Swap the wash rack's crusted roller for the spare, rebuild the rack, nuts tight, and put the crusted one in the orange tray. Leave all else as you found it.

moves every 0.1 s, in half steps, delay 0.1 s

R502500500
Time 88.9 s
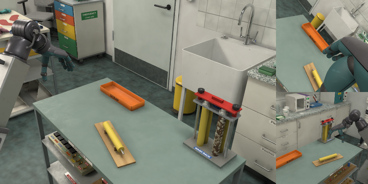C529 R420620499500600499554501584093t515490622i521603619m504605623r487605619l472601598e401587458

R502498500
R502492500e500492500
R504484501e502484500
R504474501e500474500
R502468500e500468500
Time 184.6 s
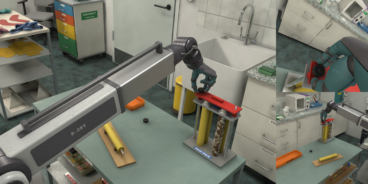C529 R566636498499600500598501517032t516524622i523571623m506571623r492529572l483531563e523590475

R502500500498608500500r500501503l500501506
R502500500498608500500r500501503
R502500500498608500500
R502500498498602500500l500501502
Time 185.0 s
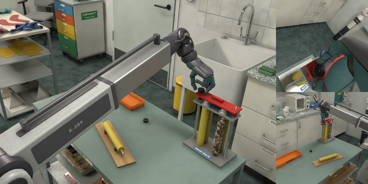C529 R566636498500600501581501442033t516524622i523571623m506572623r492531577l482532569e527589495

R502500498498566502500
hold
hold
hold
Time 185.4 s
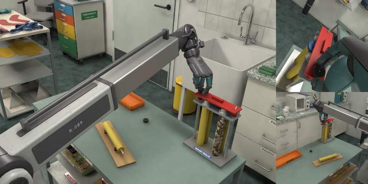C529 R566636498500600500553500416033t516524622i523571623m506572623r491531578l482532571e532589501

R502500498t499501500i500496500m500498500
Rt499505500i500493500m500494500
R502500498500498500500t500508500i500492500m500491500
R502500498500490500500t500510500i500492499m500494500
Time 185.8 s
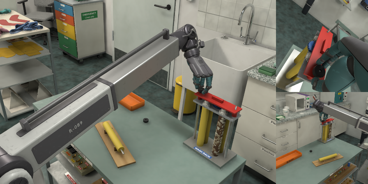C529 R566636498500600500554500416023t515527622i523566623m506566623r491531578l482532571e533590501

R502500498500456500500t500499500m500494500
R500500498500416500500t500503499i500496500m500497499l501500500
R500500498500396500500t501510496i499495499m500495497r500499497l501500497
R500500498500392498500t501517494i499493498m499494496r500499496l502499496
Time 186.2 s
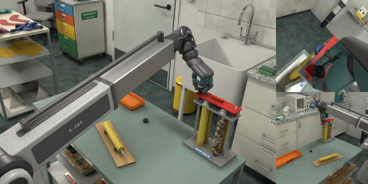C529 R567636498499600499589501454021t516528622i524564623m507564623r491531578l482532570e525590490

R500500498502394498500i499492498m499493497r500499496
R501498496502394500500i499491498m500492497r500499496l502499496
R501498496502392500500r500499496l501499496
R503498497502392498500t500514496r500499496
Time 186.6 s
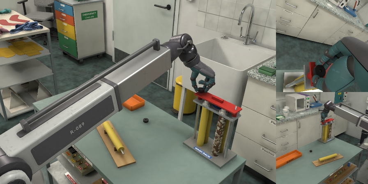C529 R566637498499600499592501540019t516529621i524563623m507565623r492529573l483531564e524590470

R503498497502392498500r500499496l501499496
R503498497502392500500r500499496l501500496
R503498497502394502500
R503498497502394502500r500499496
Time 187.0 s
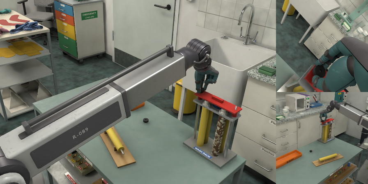C529 R566636499500600498545501589019t515529622i524563623m507564623r492528569l484530560e538590458

R503500497502394502500t501515495r500499496l500501498
R503500497502398502500
R503498497502434502500
hold
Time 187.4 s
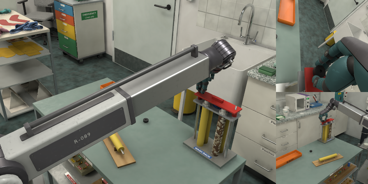C529 R566636498500600500480501598019t516529622i524563623m507564623r492528566l483531557e555590459

Rr500501498
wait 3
Rt500508498i499496499m500496499
Rt500499500i500499500m500499500r500499500
R503498497500502500500i500501500m500501500r500499500
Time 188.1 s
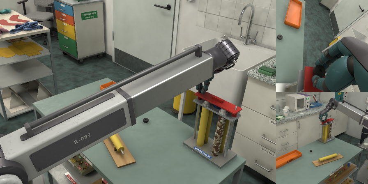C529 R566636498500600500479500598021t516529622i524564623m507565623r492528565l483531557e556590459

R503498497500510500500t500499500r499500500
R500498498500544500500t500499500i500501500m500501500r500501500
R500498498500584500500
R500498498500604498500t500495500i500505500m500505500
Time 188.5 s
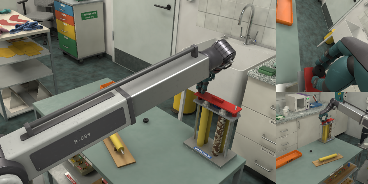C529 R566636498499600499511501599024t516527622i525566623m507567623r492528566l483531557e547590457

R500498498500606498500t500496500i499508499m500505499r499501505l499501504
R500498498502606498500m499505499r499501506l499500508
R500498500502608498500t499499500i499503499m499501500l500499508
R500498502500608498500i500499500r500501503l500500508
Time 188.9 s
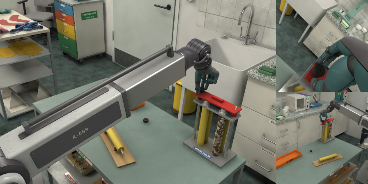C529 R566636498498600500578501562034t516523622i524573623m506572623r492529572l482531564e529590462

R500498502498608498500i500499500r500501503l500501504
R502500500498608498500r500501503l500502504
R502500500498608498500r500501503l500501502
R502498500498608500500r500501503l500501502
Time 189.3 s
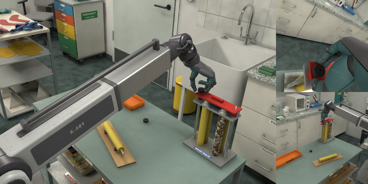C529 R566636498499600501599501488034t515523622i524572623m506572623r492531576l482532568e522590480

R502498500498608500500l500500502
R504500501498608500500l500500502
R504500501498602502500
R502500500498564502500
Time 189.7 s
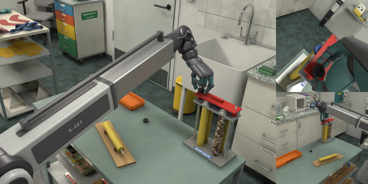C529 R566636499500600501562501422034t515523622i524572623m506572623r492531578l482532570e530589499

R502500498498524502500
hold
hold
R500500498t500502500i500501501m500498500
Rt500505500i500497501m500494500
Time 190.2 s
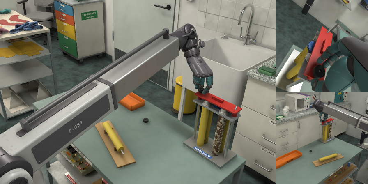C529 R566636499500600500553500415033t515523622i524572623m506571623r492531578l482532570e533589501

R501502496500498500500t500509500i500494500m500491500
R503500497500490500500t500510500i500492500m500494500
R502500498500454500500t500504500i500491499m500494500
R502500498500416500500t500499499m500499499
